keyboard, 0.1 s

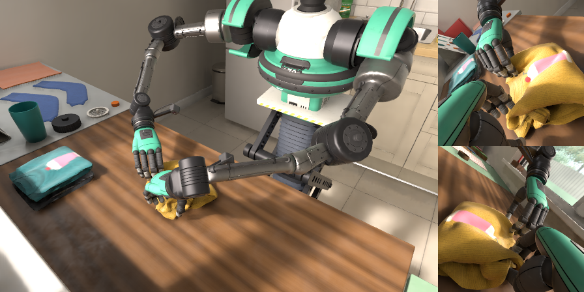R -173 533 616, 11 93 -35, 29 -37 -88, 3, tips 16 43 122, 20 62 126, 4 59 125, -13 54 121, -27 56 109. L -116 523 493, -7 99 9, 65 12 -75, 45, tips 14 -17 124, 21 -77 125, 4 -77 125, -13 -78 122, -27 -80 110. Base. Camera 563, 0 58 82, 100 0 0

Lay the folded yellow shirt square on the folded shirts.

R> x3 L> d1 f2 z7 thumb 0 1 0 index 0 -2 0 middle 0 -2 0 ring 0 -2 0
